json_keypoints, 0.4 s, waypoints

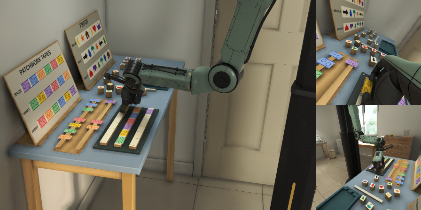R 601 -87 818, 23 5 -97, 25 -97 1, 21, tips 22 28 129, 23 83 131, 8 52 84, -13 50 75. Base. Camera -183 1212 1565, 40 -81 -43, -89 -45 3
{"arm": {"points": [573.9, -93.0, 934.9, 596.0, -67.1, 818.0, 606.2, -106.5, 818.4], "thumb": [22.0, 27.9, 129.0], "index": [22.6, 83.1, 130.6], "middle": [7.9, 52.4, 83.9], "ring": [-13.4, 49.5, 74.5]}, "base": [0.0, 0.0, 0.000]}

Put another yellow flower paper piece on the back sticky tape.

{"arm": {"points": [574.3, -92.6, 931.9, 596.8, -67.5, 815.1, 606.6, -105.4, 815.4], "thumb": [22.7, 28.2, 127.7], "index": [22.7, 81.6, 130.1], "middle": [7.9, 52.4, 84.0], "ring": [-13.4, 49.1, 74.7]}}
